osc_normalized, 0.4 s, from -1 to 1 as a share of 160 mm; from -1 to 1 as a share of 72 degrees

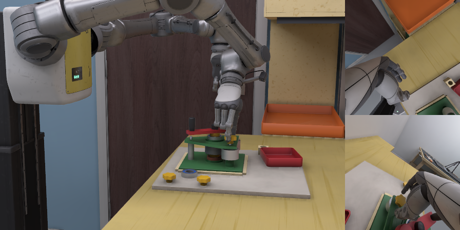R 597 -63 114, 0 -2 -100, -17 -98 2, 29, tips 13 19 134, 16 82 135, 7 47 80, -11 44 71. L 544 291 189, 0 -71 -70, 0 -70 71, 34, tips 15 -26 134, 26 -76 136, 7 -75 135, -11 -43 72. Base. Camera 675 -1395 411, -18 97 -18, 98 18 0

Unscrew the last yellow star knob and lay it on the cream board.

[-0.004, -0.004, 0.001, 0.006, 0.002, -0.056, 0.50, 0.005, 0.020, 0.001, 0.000, -0.018, 0.000, 0.000, 0.000, 0.000, 0.000, 0.000, 0.000, 0.000, 0.000, 0.000, 0.000, 0.000, 0.000, 0.34, 0.000, 0.000, 0.000, 0.000, 0.000, 0.000, 0.000, 0.000, 0.000, 0.000, 0.000, 0.000, 0.000, 0.000, 0.000]
